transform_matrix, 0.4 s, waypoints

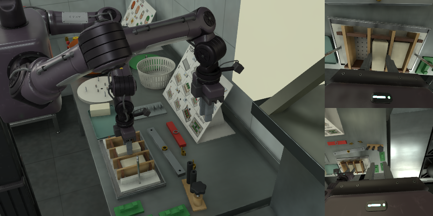R 526 -341 392, 0 1 -100, -1 -100 -1, 24. L 344 -60 88, 0 0 -100, -1 -100 0, 40. Base. Camera 124 -1076 1008, 28 77 -58, 94 -35 -2
right matrix: 1.000 -0.008 -0.002 0.526 -0.008 -1.000 0.006 -0.341 -0.002 -0.006 -1.000 0.392; gripper: 0.024
left matrix: 1.000 -0.006 0.001 0.344 -0.006 -1.000 0.002 -0.060 0.001 -0.002 -1.000 0.088; gripper: 0.040
base: 0.000 0.000 0.000

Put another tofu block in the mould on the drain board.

left matrix: 1.000 0.001 0.004 0.344 0.001 -1.000 0.000 -0.061 0.004 0.000 -1.000 0.089; gripper: 0.056
